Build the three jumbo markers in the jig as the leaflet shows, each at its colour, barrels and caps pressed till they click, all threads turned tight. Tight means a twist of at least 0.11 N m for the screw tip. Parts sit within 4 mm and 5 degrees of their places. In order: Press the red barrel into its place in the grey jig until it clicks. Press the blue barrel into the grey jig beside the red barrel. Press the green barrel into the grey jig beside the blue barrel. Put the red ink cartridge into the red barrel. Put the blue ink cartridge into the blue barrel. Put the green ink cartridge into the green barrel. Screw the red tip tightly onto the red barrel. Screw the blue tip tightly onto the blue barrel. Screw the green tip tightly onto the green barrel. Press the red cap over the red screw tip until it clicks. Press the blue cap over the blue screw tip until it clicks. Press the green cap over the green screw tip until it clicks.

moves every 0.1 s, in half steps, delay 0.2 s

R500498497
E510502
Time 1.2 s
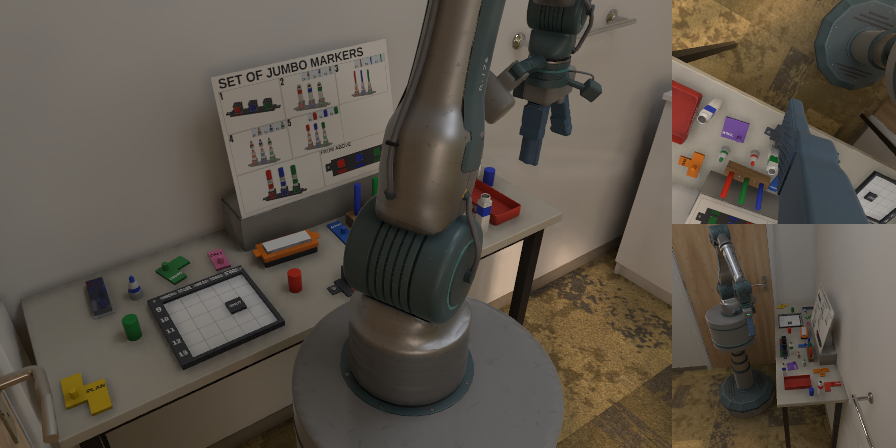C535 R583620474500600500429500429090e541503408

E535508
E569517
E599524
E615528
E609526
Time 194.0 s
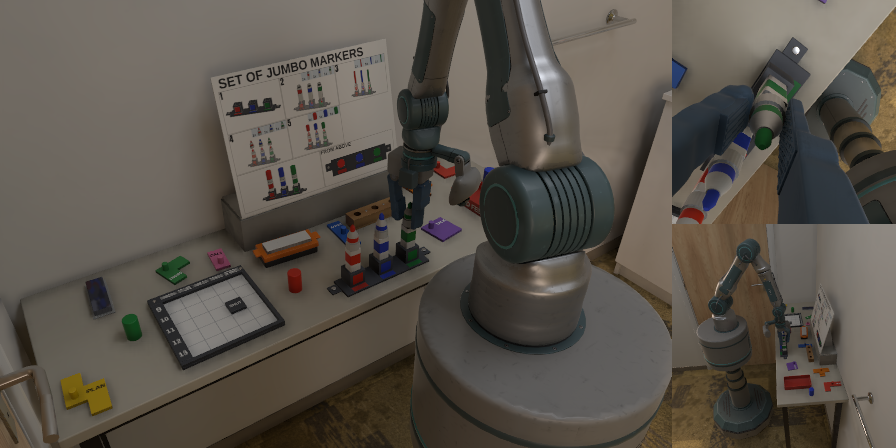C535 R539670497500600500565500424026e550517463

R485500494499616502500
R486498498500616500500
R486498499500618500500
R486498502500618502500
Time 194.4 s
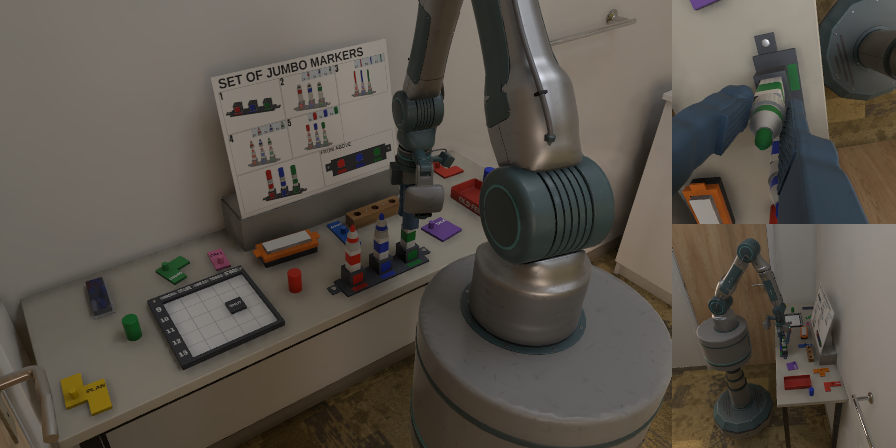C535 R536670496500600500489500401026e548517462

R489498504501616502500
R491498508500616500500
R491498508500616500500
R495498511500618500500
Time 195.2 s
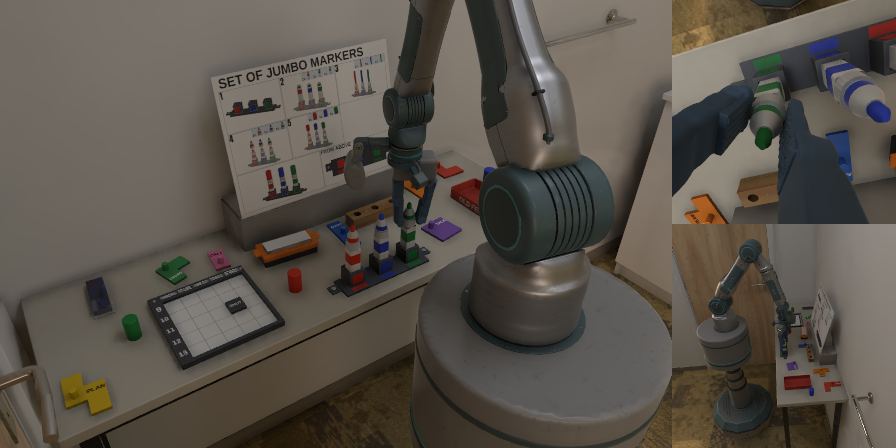C535 R533670500500600500402500519026e547519464

R508498508500618500500
R512498506500618500500
R513498504500616500500
R513498501501606498500
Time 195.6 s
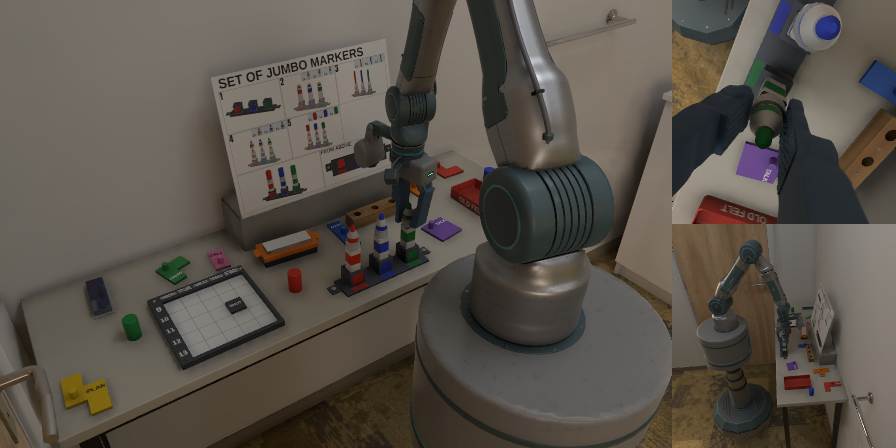C535 R535670503500600500447500585026e548519465

R511498500501594498500
R509498497500574498500
R506498496500554500510
R504498498500530500500
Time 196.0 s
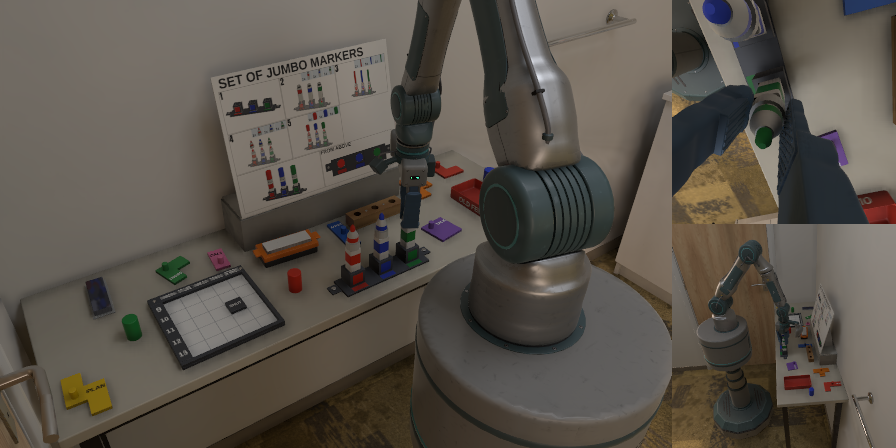C535 R537670503500600500516500599026e549519465

hold
hold
hold
hold
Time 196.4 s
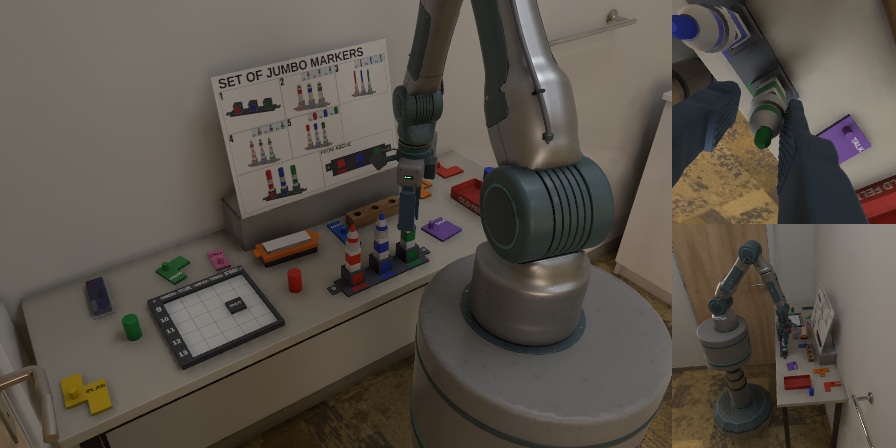C535 R537670503500600500524500597036e549519465

R498498500500474500500
R493498504500446500500
R488496502500418500500
R486496497500400500500
R485498491500390500500
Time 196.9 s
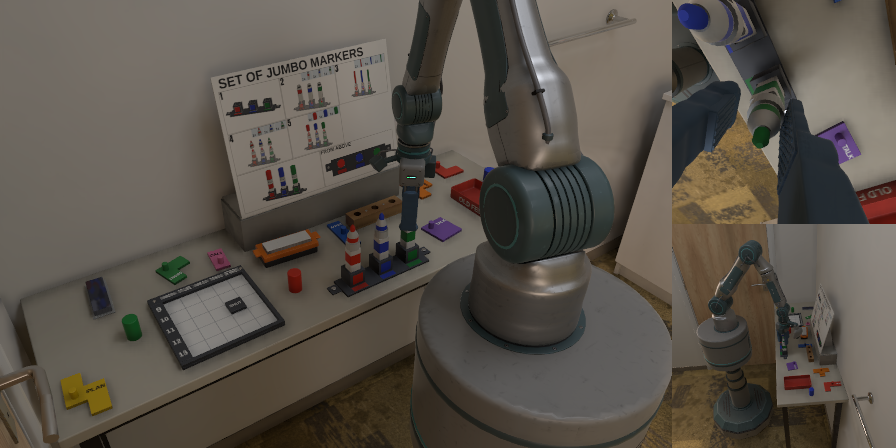C535 R536670504500600500500500600036e549519466

R485498488500386500500
R487498487500384500500
R490496484500382500500
R493498482501382502500
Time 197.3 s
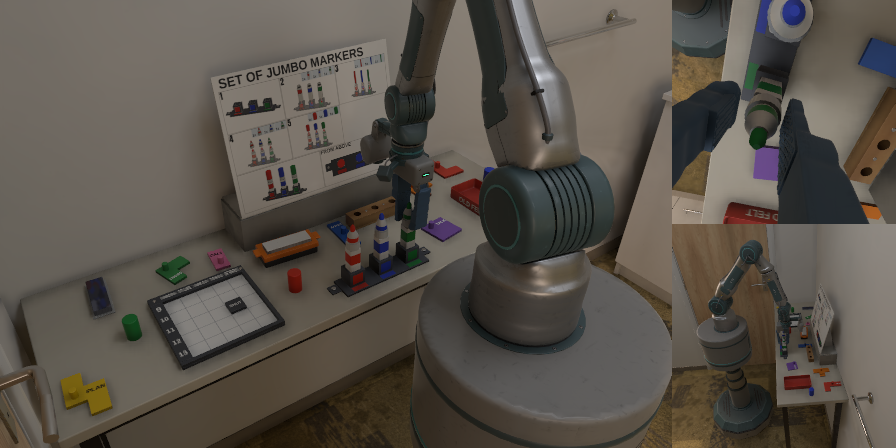C535 R533670503500600500430500572036e547519465

R497498481501384502500
R501498481500384500500
R502496480500384500500
R506496481500382500500
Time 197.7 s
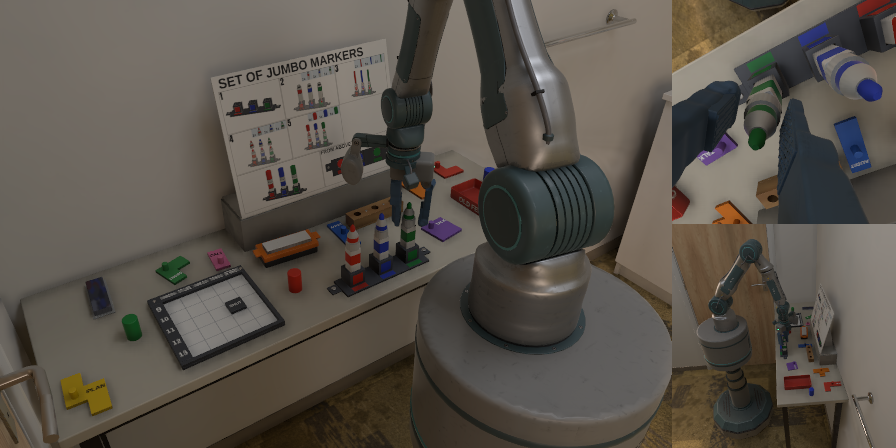C535 R532670500500600500400500498036e546518463

R510498484500382500500
R513498487500384500500
R514498488500384500500
R516498491500384500500
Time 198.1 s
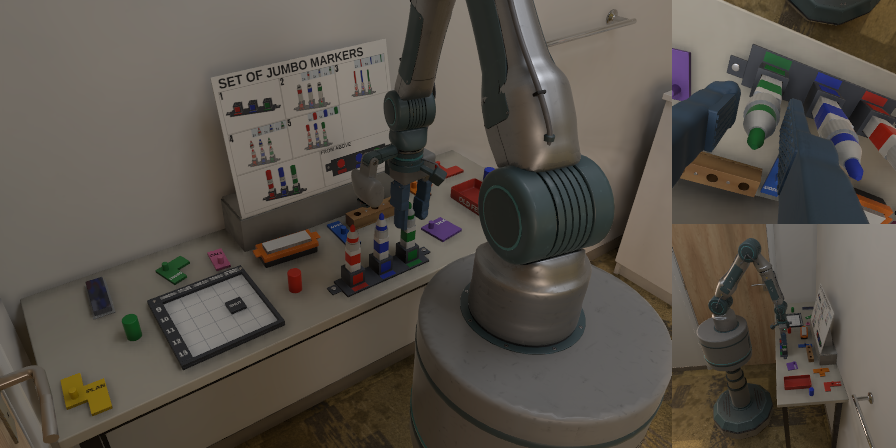C535 R534670496499600500434500425036e547517462

R517498494500382500500
R518498498500382500500
R518498502502382500500
R515498505502384498500
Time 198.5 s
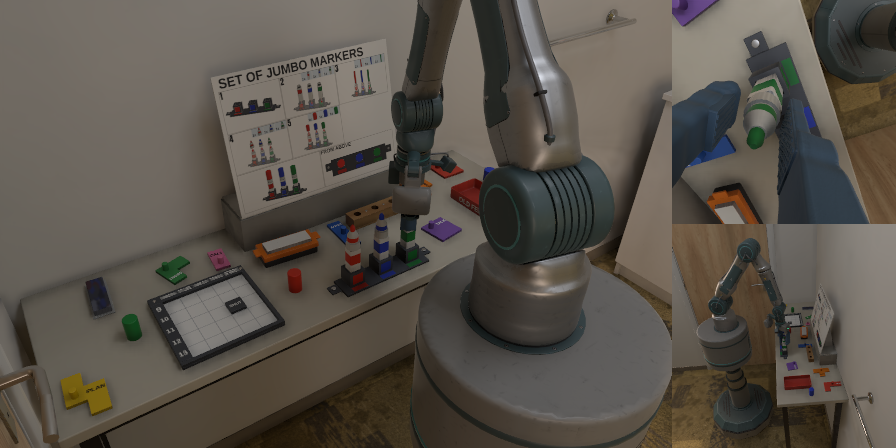C535 R537670496499600500510500401036e549517463

R515496506501386498500
R511496508501392498500
R508498509500404500500
R501498509500424500500
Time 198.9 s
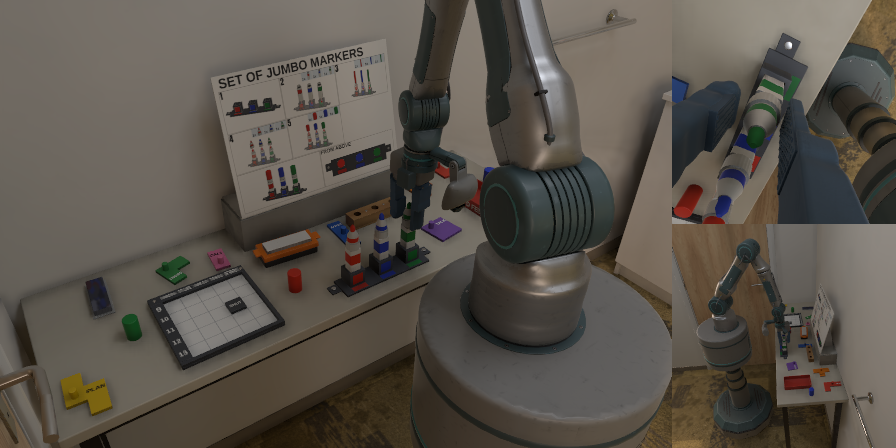C535 R540670497499600499579500439036e551517463

R497498508500446500483
R497498503502472499500
R498498498502490500500
hold
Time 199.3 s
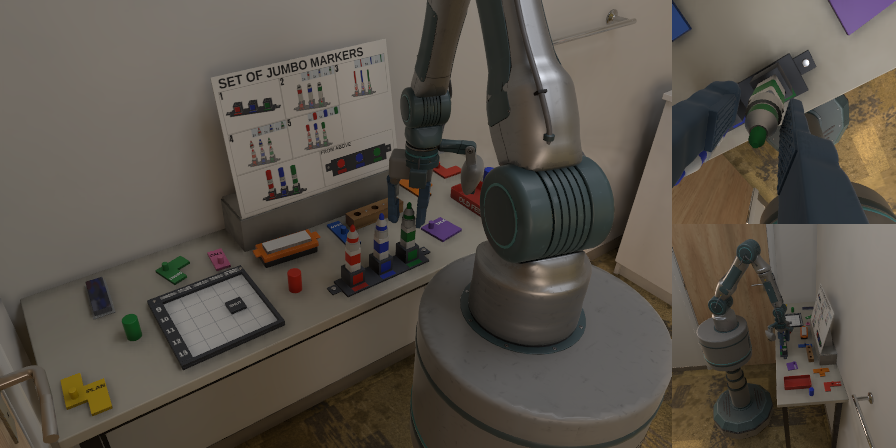C535 R540670499500600499599500484027e551518464

hold
hold
R499498494500526500490
R496498490500556500500
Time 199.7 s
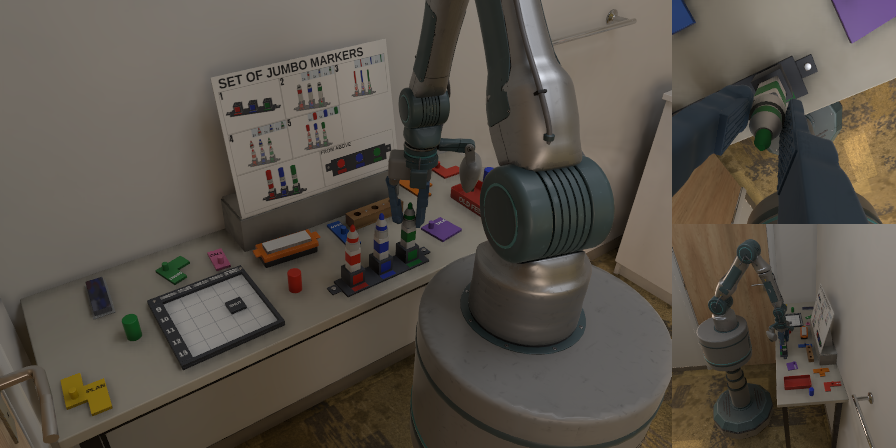C535 R540670499500600500599500485026e551518464

R495500487500586502500
R493500486501604502500
R489500488498616501500
R487500490498620501500
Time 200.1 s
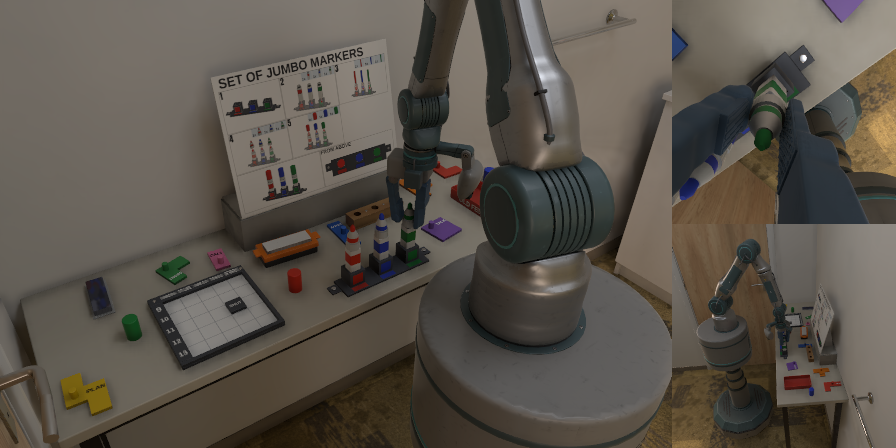C535 R539670498500600500583500445026e550517463

R486500492499622502500
R485500495499622502500
R484500498500622502500
R484500500500622500500
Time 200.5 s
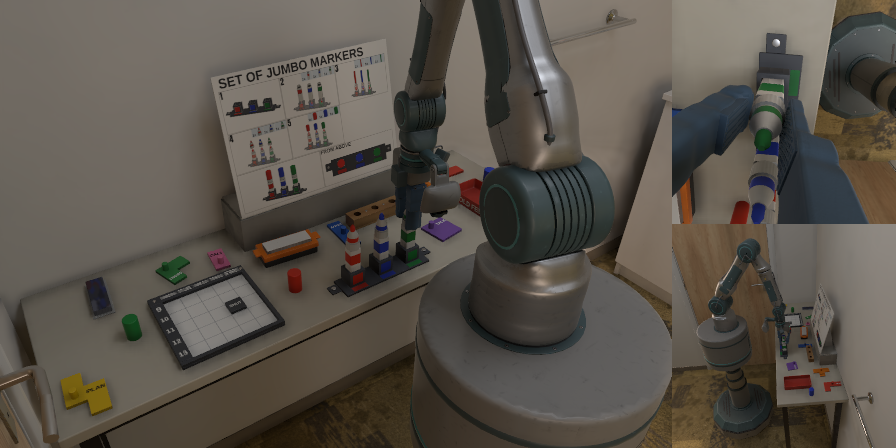C535 R537670496500600500514500401026e548517463

R486500503500622500500
R487498505500622500500
R489498508500622503500
R492498509500622503500
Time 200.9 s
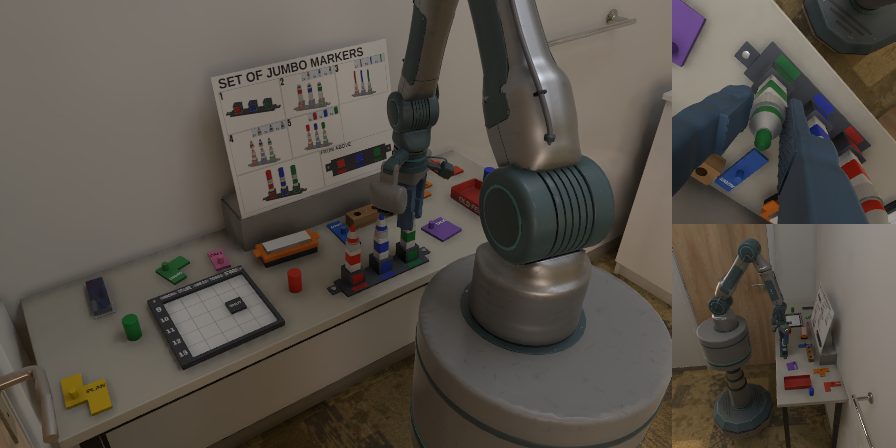C535 R534670497500600500434500425026e547518463

R496500511502622501500
R498500512500622500500
R501500512500622500500
R505500511500622502500
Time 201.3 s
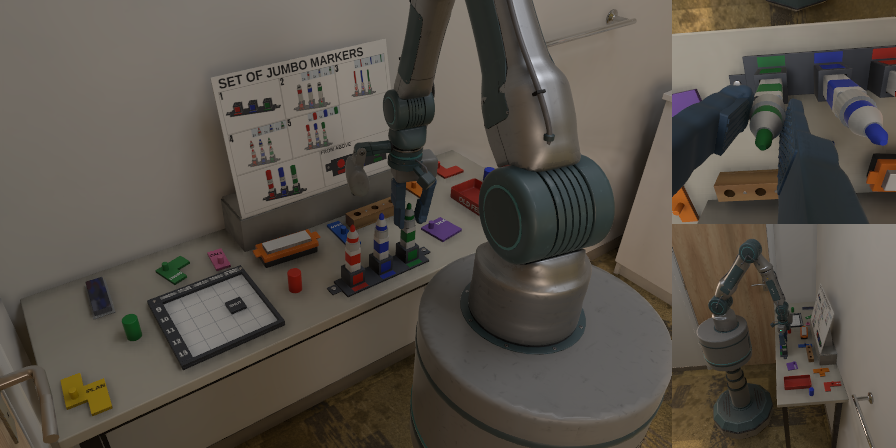C535 R533670500500600500401500511026e546519464

R508500510501622502500
R510500508500620500500
R511500506500610500500
R510500502500596500500
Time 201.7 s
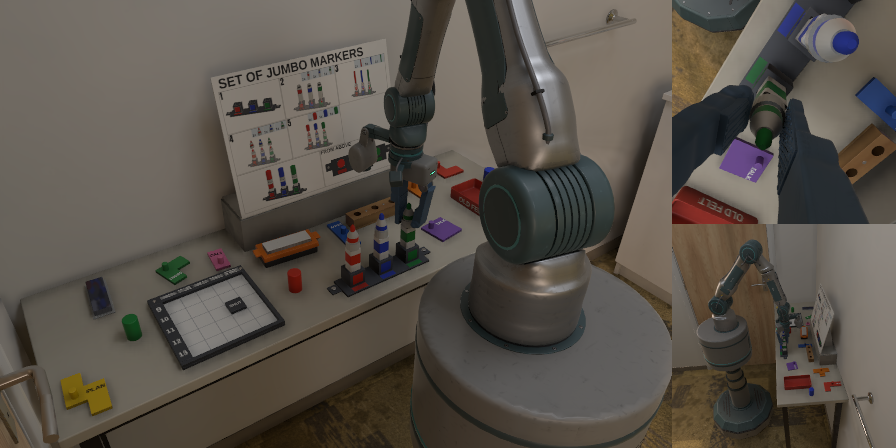C535 R534670502500600500434500576026e547519465

R511500500500578500500
R509500498501564498500
R506500497500550498500
R506500496500542498500
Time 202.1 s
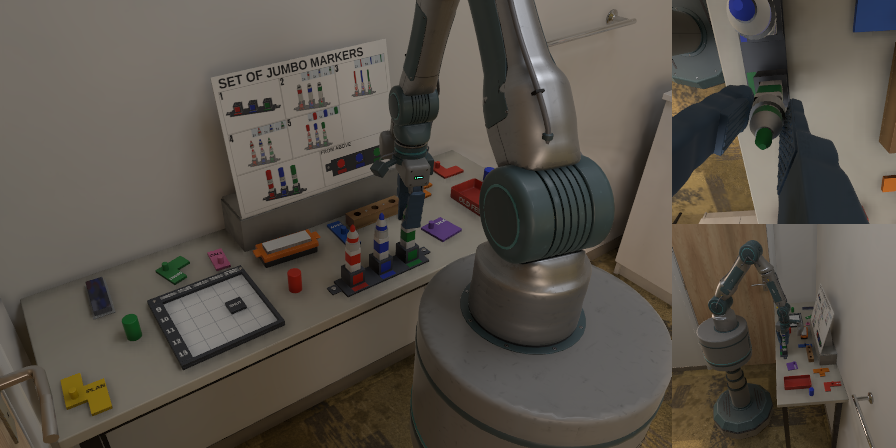C535 R536670503500600500491500600026e549519466

R506500498500534500500
R506498497500528500500
R504498497500518500500
hold
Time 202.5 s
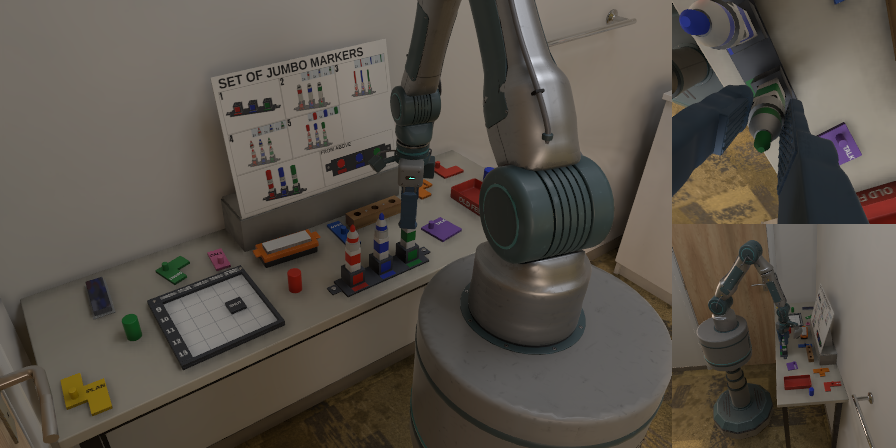C535 R537670503500600500518500598027e549519466

hold
R500498498500502500510
hold
hold
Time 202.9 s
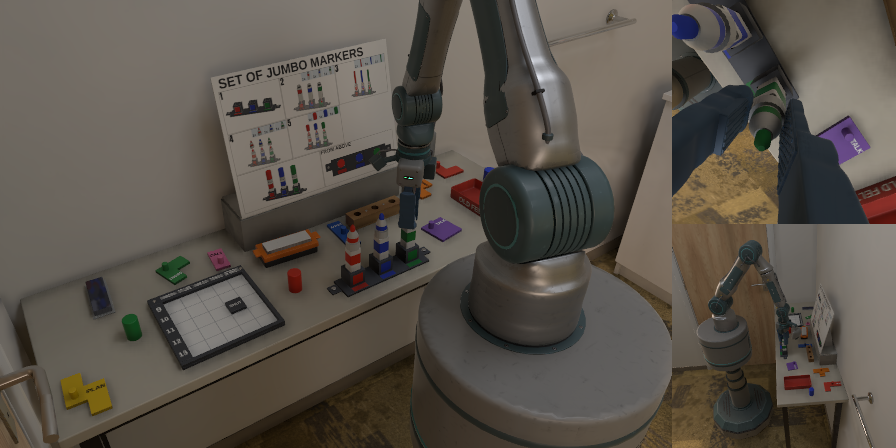C535 R537670503500600500523500597027e549519466

hold
hold
hold
R502488500
R502476501
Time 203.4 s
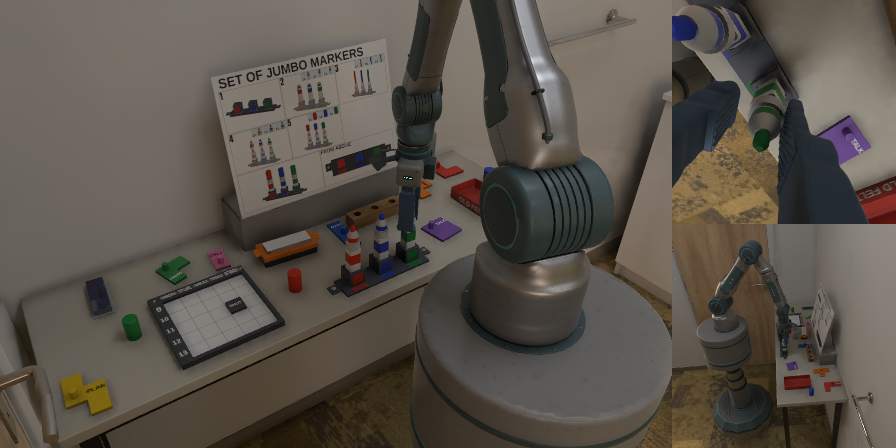C535 R537670503500600500524500597037e549519466

R500450502
R498428499500496500500
R483408490500482500500
R464408480500462500503
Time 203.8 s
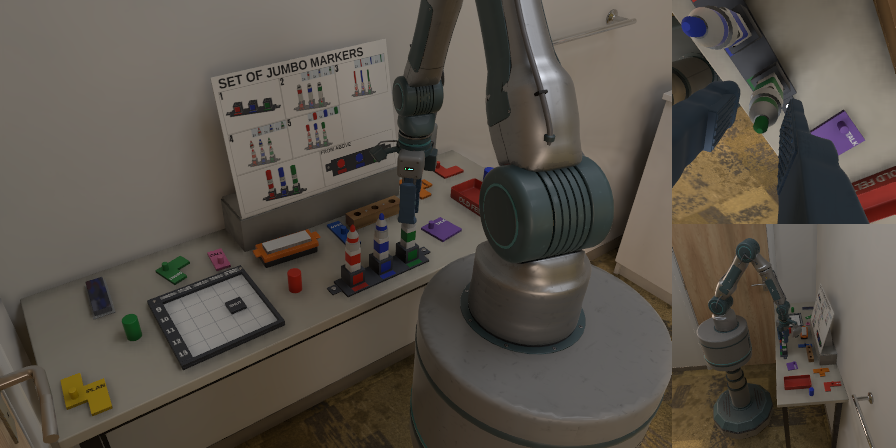C535 R537662504500600500523500597037e551514459

R436432468500434498500
R415464460500412498500
R404488455498400500500
R402498455498398502500
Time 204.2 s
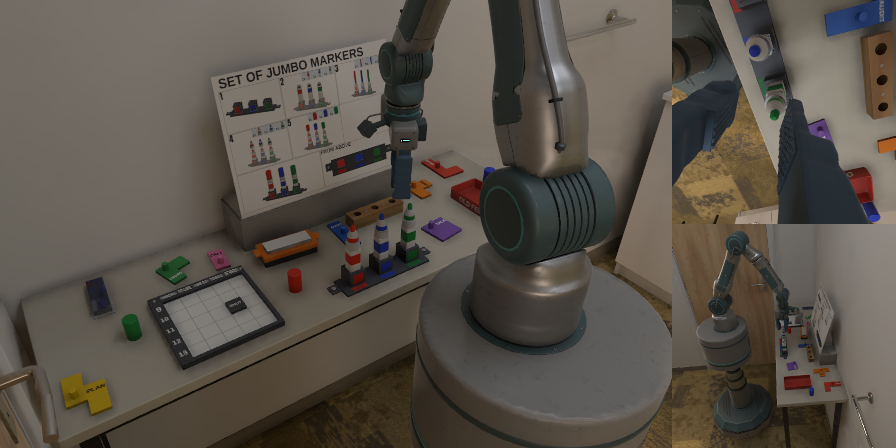C535 R524648497501600501474500597040e549508446

R405500452499396502500
R404500451499396502500
R404498452499398502500
R403502453498398501500
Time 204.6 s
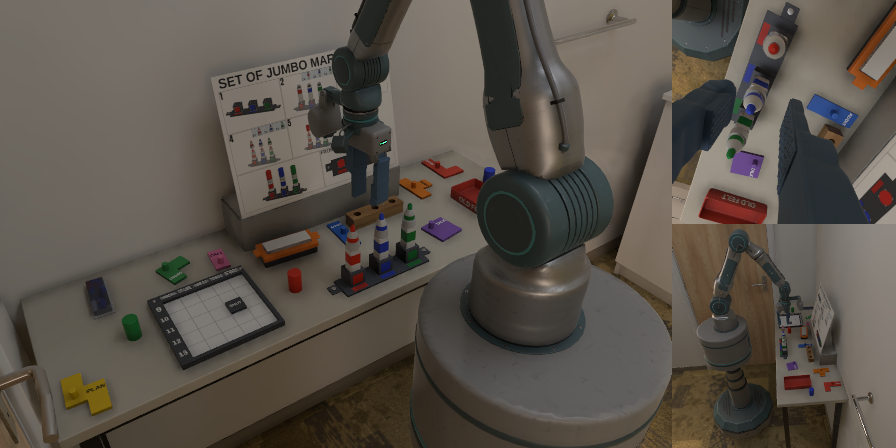C535 R507648490501600501422500562040e541508442

R403510453498398501500
R404522454499398503500
R411544457498404502500
R419568460500414502500
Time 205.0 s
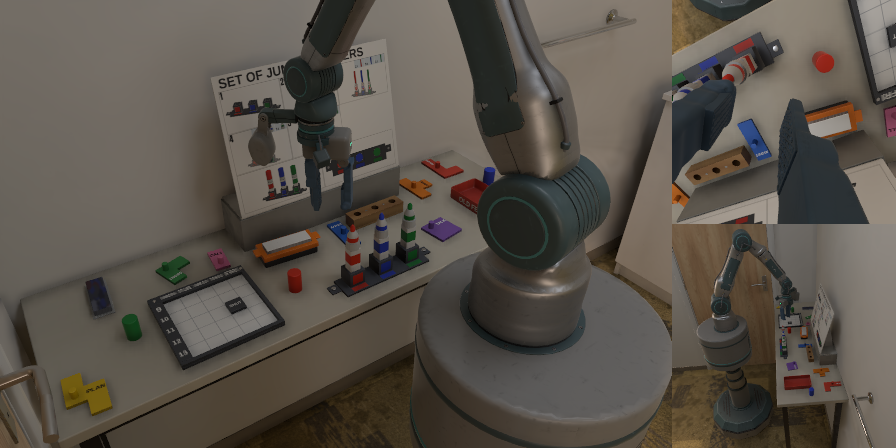C535 R488649481501600501400501497040e531511440

R439590470500434502500
R457602478499454502500
R477598487499474502500
R491584492499486502500
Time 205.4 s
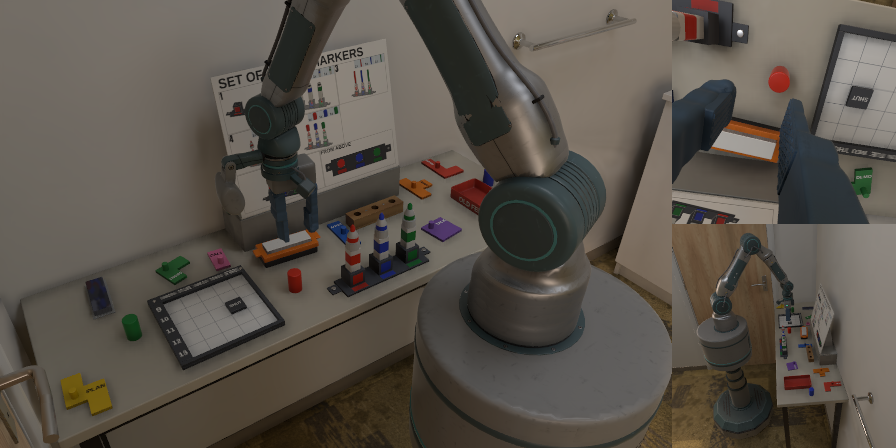C535 R474666475501600501413501451040e515521444

R500556496
R501532498
R503512499
hold
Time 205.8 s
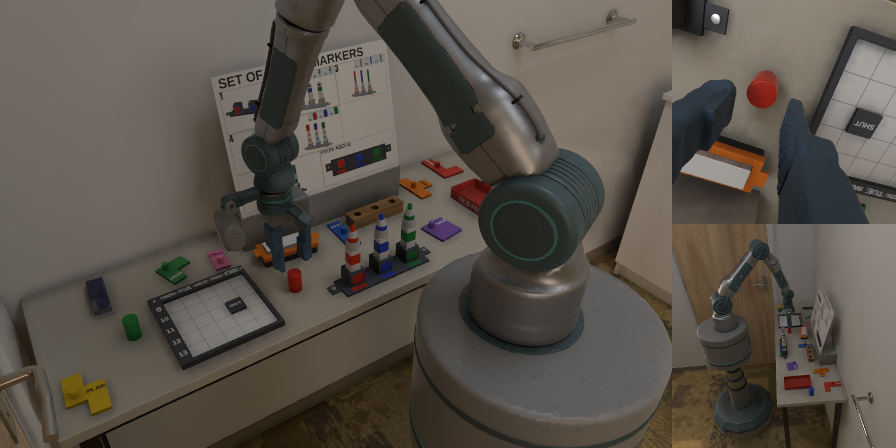C535 R473678474500600500416500445040e508529449

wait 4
R502498501
hold
hold
hold
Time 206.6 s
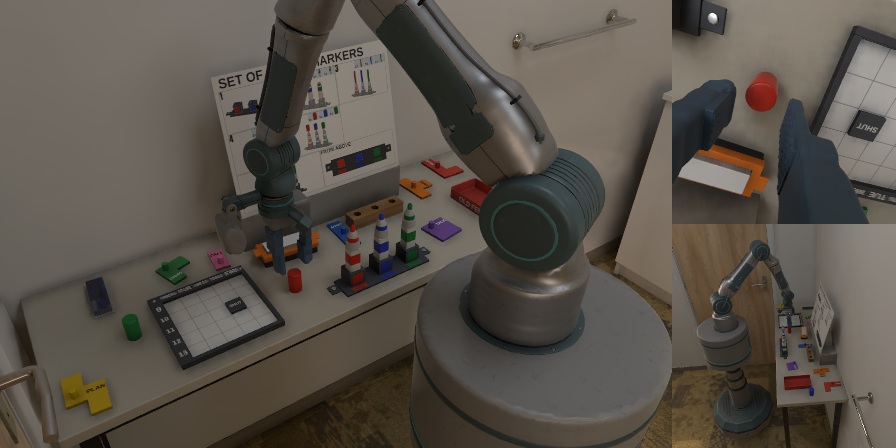C535 R473679474500600500416500445040e507530449

R507510497
R509524497
R511542498
R509550501
R509544501
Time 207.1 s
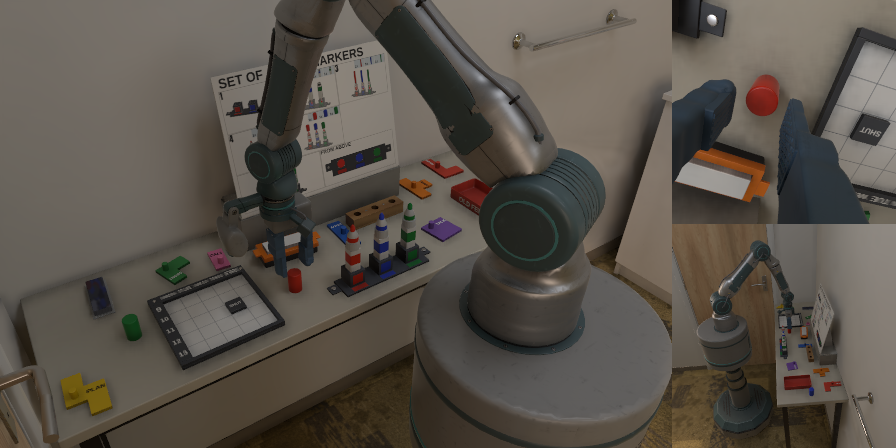C535 R474683474500600500416500445040e505533451

R506526502
R504510500
hold
hold
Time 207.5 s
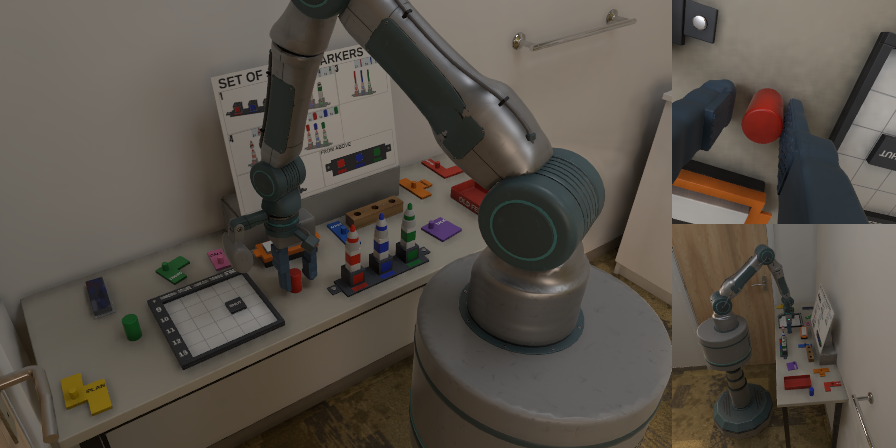C535 R475691474500600500416500445040e503538454

R501498498500500500476
hold
hold
hold
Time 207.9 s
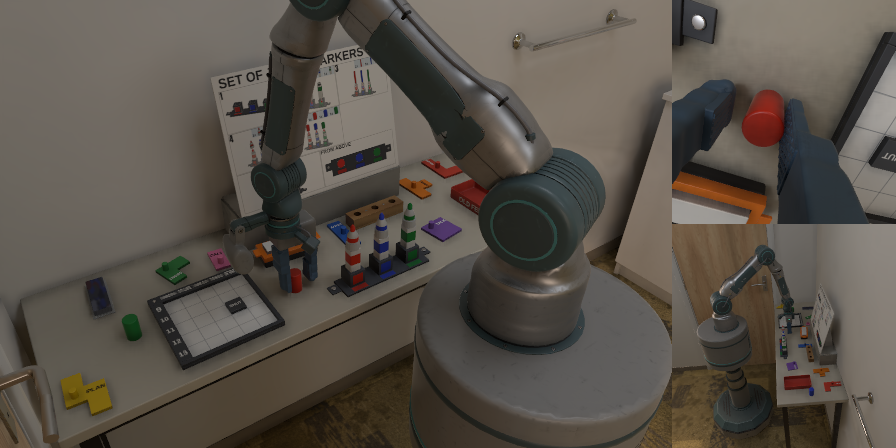C535 R475691474500600500416500445030e502538454

hold
hold
R503486499
R503470499
R504444500500496500500
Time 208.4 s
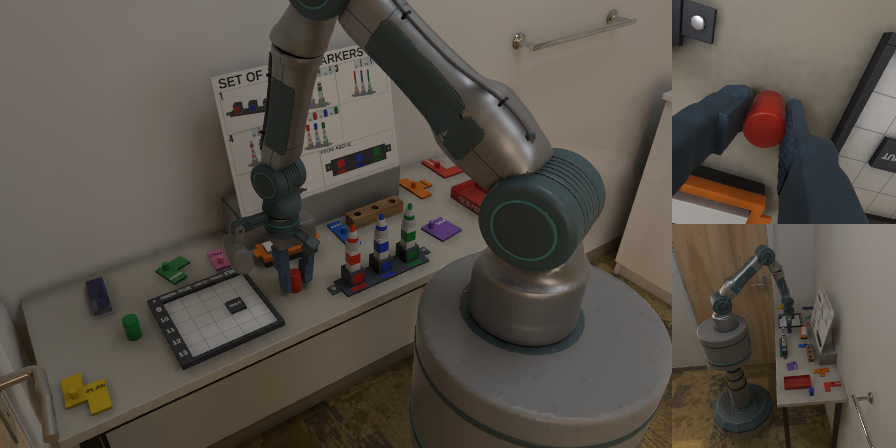C535 R475690474500600500416500445027e503537454

R510424499500492500500
R525408502500476500500
R539406503500460500500
R554418506498446499500
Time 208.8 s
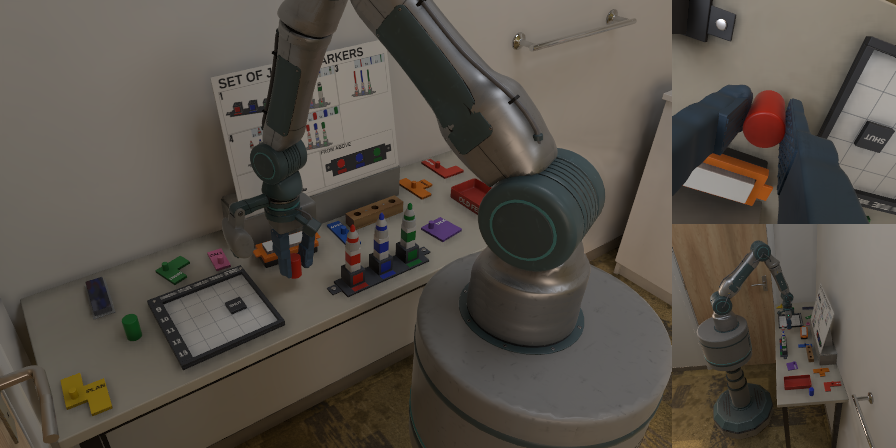C535 R477677474500600501421500439027e511527449

R560434505499440499500
R565446506499436499500
R565448505499434498500
R565450505499434498500
